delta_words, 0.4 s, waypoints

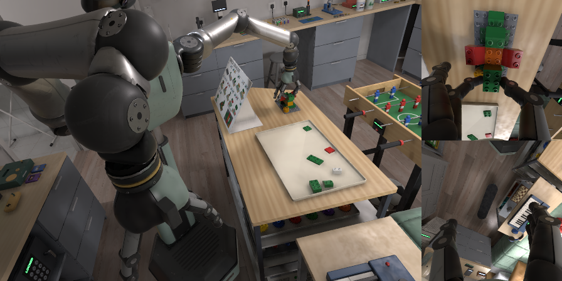R -120 347 215, 0 100 0, 73 0 69, 126, tips 0 -75 145, 23 74 147, 0 74 147, -23 74 147. L 320 739 1292, 0 100 -1, 99 0 16, 25, tips 0 22 144, 23 -79 144, 0 -21 145, -23 -85 143. Base. Camera 1631, -11 60 79, 99 17 0

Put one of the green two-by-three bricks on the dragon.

R right 0 tipaway 0 L down 2 open 70t500543505i500484492m500458505r500485489 B500500500
